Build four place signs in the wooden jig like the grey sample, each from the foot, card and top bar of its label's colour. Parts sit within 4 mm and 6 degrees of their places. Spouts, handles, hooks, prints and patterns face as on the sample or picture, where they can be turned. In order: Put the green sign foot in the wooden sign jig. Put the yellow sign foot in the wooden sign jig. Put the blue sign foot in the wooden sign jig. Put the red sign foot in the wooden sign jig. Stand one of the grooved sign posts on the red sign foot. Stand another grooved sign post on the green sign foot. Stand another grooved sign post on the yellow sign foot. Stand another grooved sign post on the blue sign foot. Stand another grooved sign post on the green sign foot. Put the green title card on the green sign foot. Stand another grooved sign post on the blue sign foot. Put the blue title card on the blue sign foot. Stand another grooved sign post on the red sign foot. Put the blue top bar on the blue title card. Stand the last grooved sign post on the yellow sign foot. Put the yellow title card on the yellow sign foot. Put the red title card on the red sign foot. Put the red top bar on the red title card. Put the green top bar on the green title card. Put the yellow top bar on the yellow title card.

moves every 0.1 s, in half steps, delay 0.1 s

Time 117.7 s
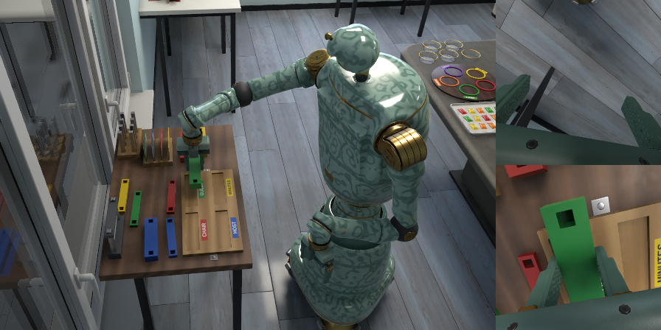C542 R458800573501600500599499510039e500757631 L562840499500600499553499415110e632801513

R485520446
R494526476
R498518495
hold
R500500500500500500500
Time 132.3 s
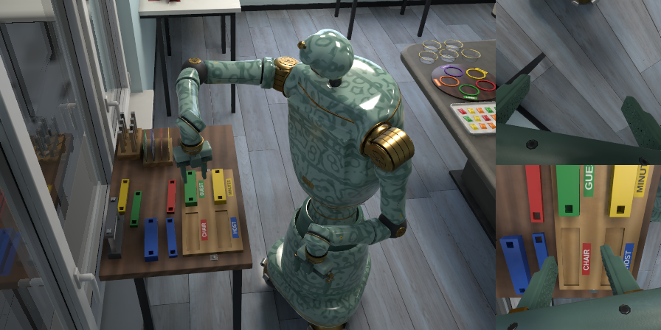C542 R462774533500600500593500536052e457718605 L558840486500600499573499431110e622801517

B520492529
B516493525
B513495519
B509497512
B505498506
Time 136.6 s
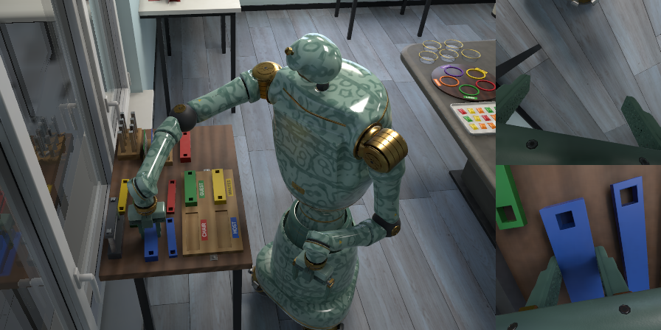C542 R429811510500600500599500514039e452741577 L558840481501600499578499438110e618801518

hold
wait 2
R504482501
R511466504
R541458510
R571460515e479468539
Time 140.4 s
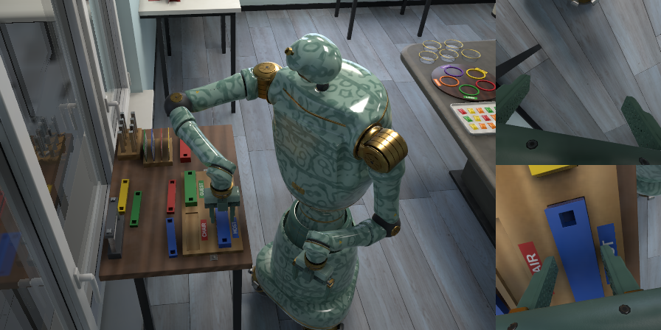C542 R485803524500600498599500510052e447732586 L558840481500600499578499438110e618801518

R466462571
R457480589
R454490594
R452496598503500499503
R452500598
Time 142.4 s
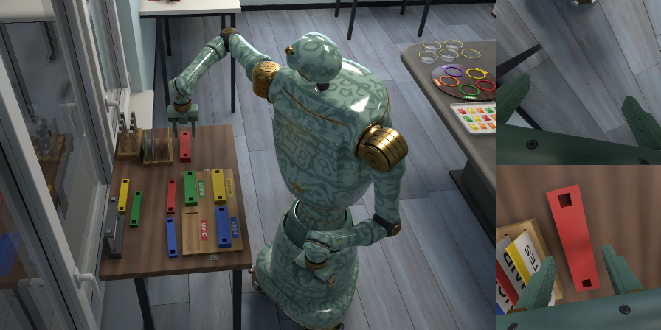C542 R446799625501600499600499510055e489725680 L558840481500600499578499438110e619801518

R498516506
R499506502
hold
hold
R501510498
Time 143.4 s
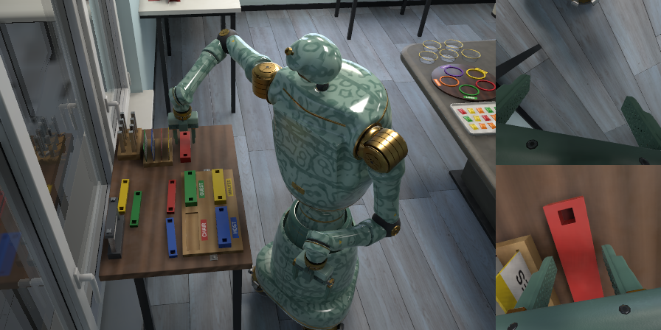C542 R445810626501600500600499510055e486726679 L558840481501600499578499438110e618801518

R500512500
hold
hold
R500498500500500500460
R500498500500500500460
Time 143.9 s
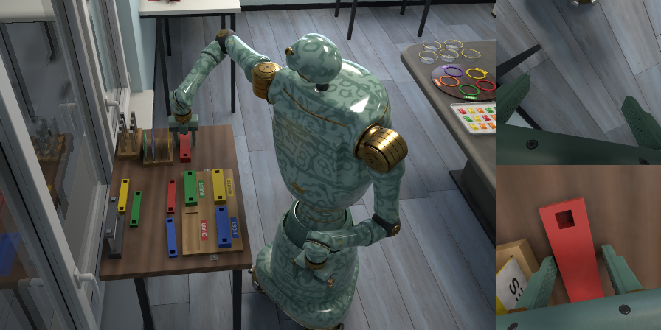C542 R445812626501600500600499510053e486726678 L558840481500600499578499438110e618801518

R500498500500500500460
R502498501500500500490
R502498501500500500490
R500498500500500500490
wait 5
R501484498
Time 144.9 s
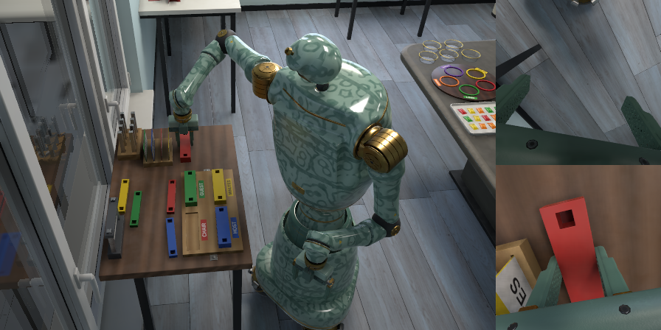C542 R445812626501600500600499510039e485726678 L558840481501600499578499438110e618801518

R503464492e511502506
R505448474e502502501
R508440450e482496491
R513452424e454498473
R514470407500500500500e436502460
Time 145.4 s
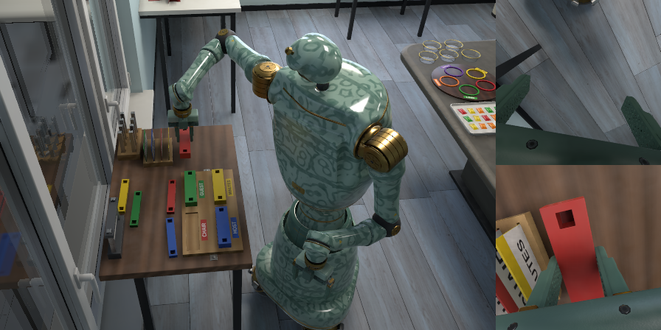C542 R447799615501600500600499509039e482726676 L558840481500600499578499438110e619801518

R514484401
R516492397
R516496395
R516496397
R516496397
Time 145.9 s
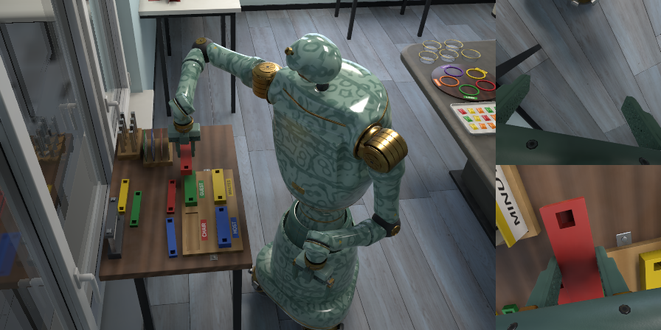C542 R451797587500600501600499510039e460727657 L558840481501600499578499438110e618801518

R515496399e440498406
R516496397
R516494397
R516496397
R515496399
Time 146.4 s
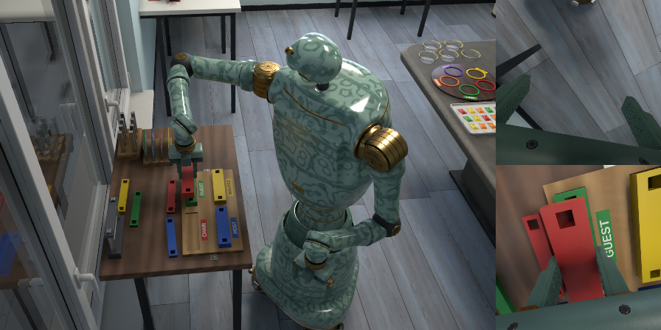C542 R455796558500600501600500509039e446727629 L558840481501600499578499438110e619801518

R516496397498498499500
R514496397
R515498399
R515504399
R512518409
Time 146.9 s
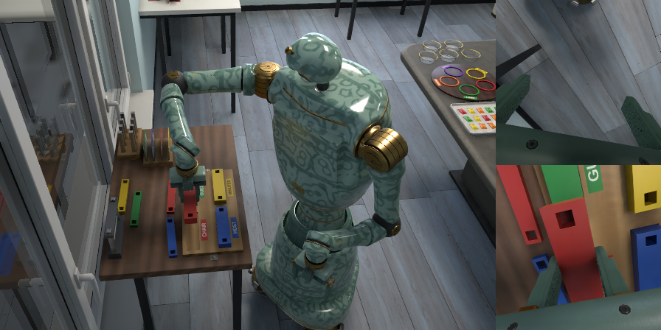C542 R460796530501600501599499510039e444728599 L558840481501600499578499438110e619801518

R511530421
R506536453
R500534483
R496520499
hold
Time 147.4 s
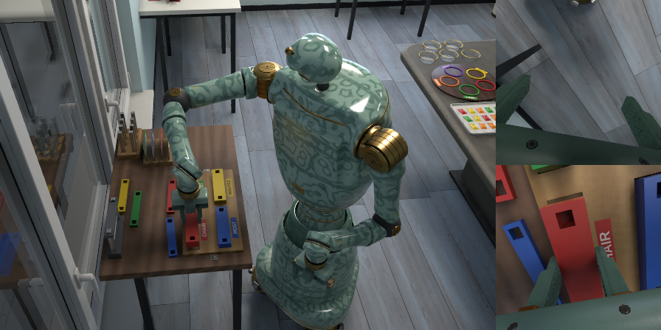C542 R461804518500600500599500510039e447733588 L558840481501600499578499438110e619801518

hold
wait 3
R499500502
hold
R499498502
hold
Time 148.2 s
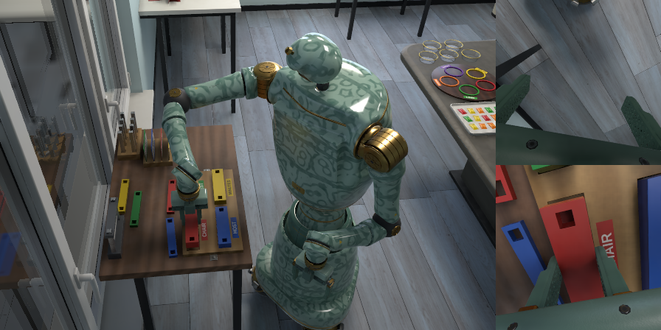C542 R461805519500600500599500510039e447733588 L558840481501600499578499438110e619801518

hold
R501508503
R503520503
R502524501
R502520501
R502510501
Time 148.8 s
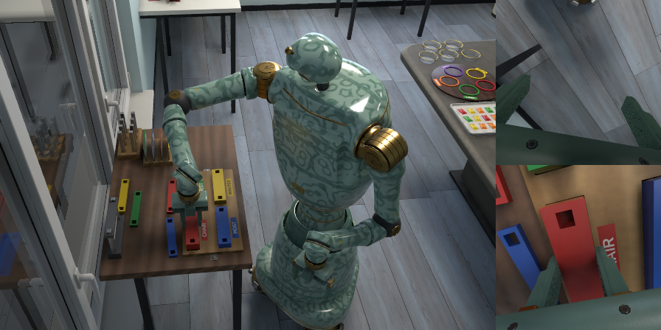C542 R461809519500600500599500510039e447736588 L558840481501600499578499438110e619801518

hold
R500500500
R500500500
R500500500500500500513
hold
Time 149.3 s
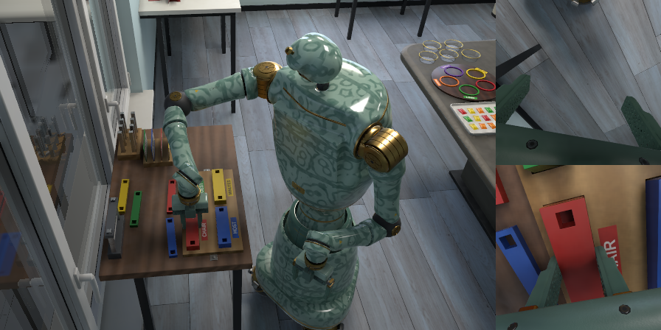C542 R461810519500600500599500510052e447736588 L558840481500600499578499438110e619801518

R502500501
hold
hold
hold
R500484500
R497466503
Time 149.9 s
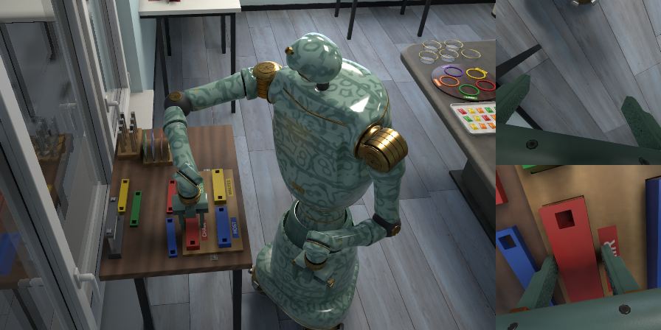C542 R461810519500600500599500510052e447736588 L558840481501600499578499438110e619801518

R488448517
R475440534
R458448553
R443460569
R441470575
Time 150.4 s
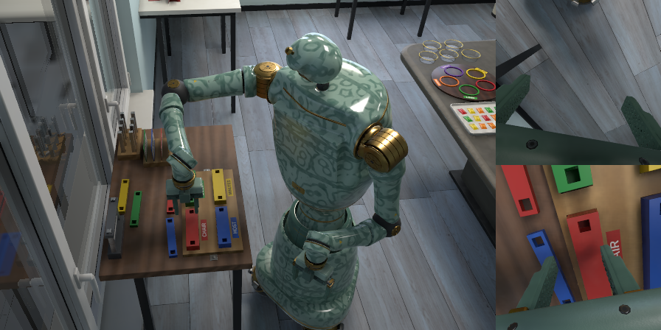C542 R454796528500600500599500510052e444728601 L558840481500600499578499438110e619801518

R438474578500500500473
R438480578
R437480580
R436478579
R438480578502500501500
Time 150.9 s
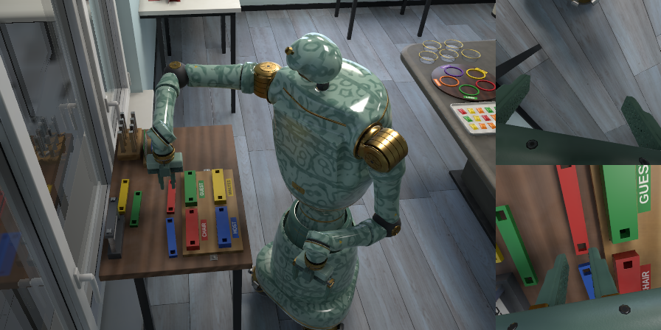C542 R436790550501600499599500510025e445726623 L558840481500600499578499438110e619801518

R437480580
R438480578
R437480580
R438480578
R438480578
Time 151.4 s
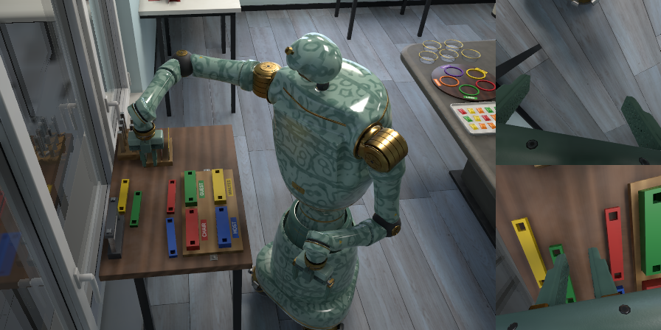C542 R419784571501600500599499511025e449725639 L558840481500600499578499438110e619801518

R438480578
R437480580e513490528
R437478580
R437480580
R438482578
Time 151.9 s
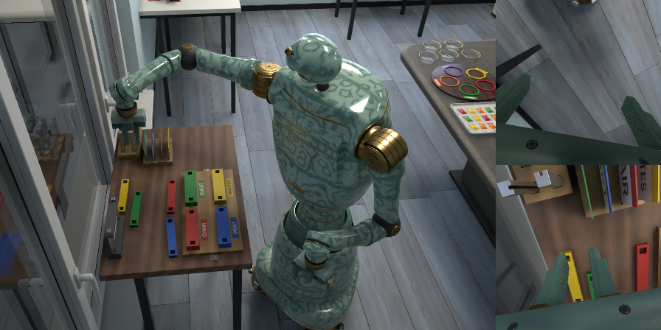C542 R401779593501600500599499511025e452723645 L558840481500600499578499438110e618801518

R441488575
R449494565
R469510540
R486520516
R495516502
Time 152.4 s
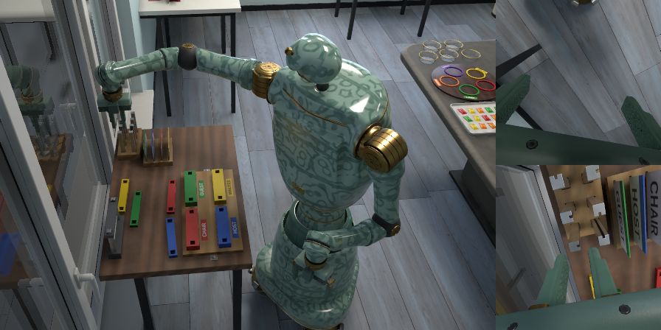C542 R388778610501600500599499510025e452724644 L558840481500600499578499438110e618801518

hold
hold
hold
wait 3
R503498499
hold
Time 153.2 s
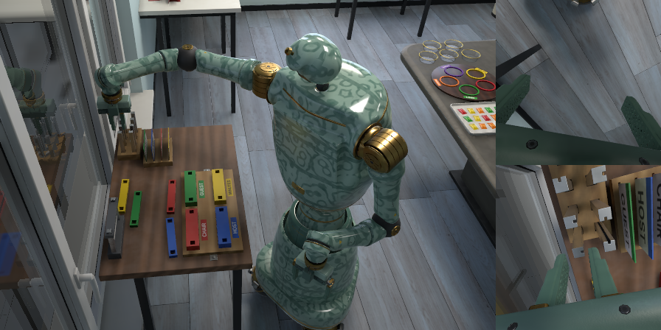C542 R388780609500600500599500510025e452724644 L558840481501600499578499438110e618801518

hold
hold
R500512500
R500526500
R500536500
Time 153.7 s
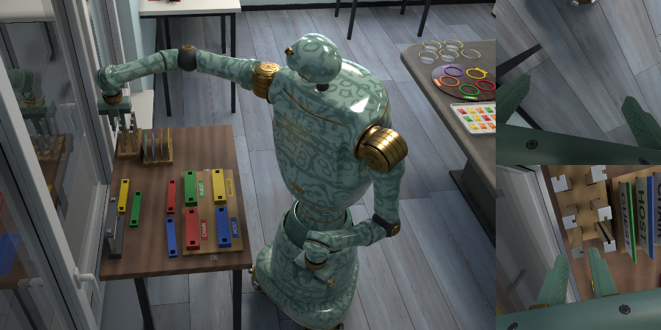C542 R388782609500600500599500510025e452725644 L558840481500600499578499438110e618801518

R500538500
R500532500
R500524500
R502512501
R502502501
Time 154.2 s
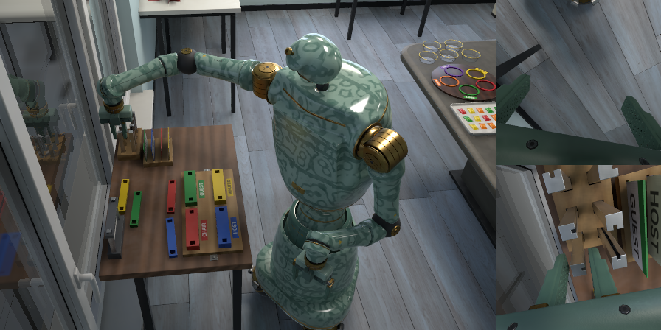C542 R388790609500600500599500511025e452727643 L558840481501600499578499438110e618801518

hold
R500498500498500499475
hold
hold
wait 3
R502484501
